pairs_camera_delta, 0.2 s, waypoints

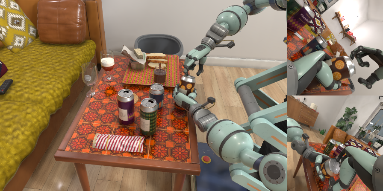R 212 -89 947, -19 89 41, -80 10 -59, 37, tips 15 10 113, 15 82 114, 6 43 74, -10 40 66. L 192 -38 979, 26 -57 78, 96 17 -20, 36, tips 14 -18 124, 21 -74 125, 4 -64 125, -12 -74 121. Camera 641, 1 -80 -60

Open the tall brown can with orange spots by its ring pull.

R: position x=+3 y=+3 z=+4 rotation rx=+0.7 ry=+0.8 rz=-1.0 grip=-14 thumb thumb_x=-1 thumb_y=+0 thumb_z=+0 index index_x=+2 index_y=-13 index_z=-2 middle middle_x=+0 middle_y=+0 middle_z=+0 ring ring_x=+0 ring_y=+0 ring_z=+0 | L: position x=-4 y=+0 z=-2 rotation rx=+0.5 ry=+0.6 rz=-0.8 grip=-16 thumb thumb_x=+6 thumb_y=-18 thumb_z=-3 index index_x=+0 index_y=+4 index_z=-1 middle middle_x=+0 middle_y=+3 middle_z=-1 ring ring_x=-1 ring_y=+1 ring_z=+0
